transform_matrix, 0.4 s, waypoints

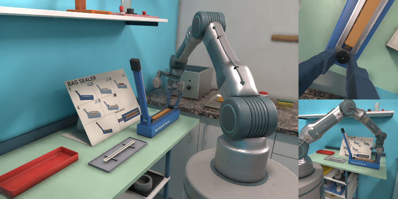R 675 161 76, 4 12 -99, 33 94 12, 28. Base. Camera -635 306 514, 96 -2 -30, -1 -100 4
matrix: -0.943 0.332 0.039 0.675 0.334 0.935 0.117 0.161 0.003 0.123 -0.992 0.076; gripper: 0.028
base: 0.000 0.000 0.000

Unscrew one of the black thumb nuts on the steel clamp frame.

matrix: -0.982 -0.186 -0.012 0.664 -0.186 0.980 0.062 0.164 0.000 0.063 -0.998 0.083; gripper: 0.034
